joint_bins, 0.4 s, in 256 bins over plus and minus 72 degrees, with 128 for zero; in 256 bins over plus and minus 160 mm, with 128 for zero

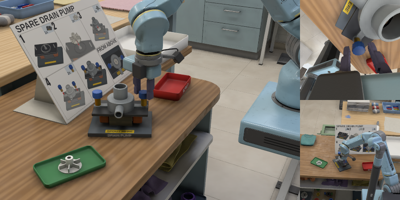R joints -29 34 27 104 -35 55 -22, 390 376 106, 0 0 -100, 96 -27 -1, 37. Torso joints 507. Camera -48 1151 547, 43 -78 -46, -87 -49 1

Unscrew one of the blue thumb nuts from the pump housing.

113 127 107 123 144 127 199 131 128
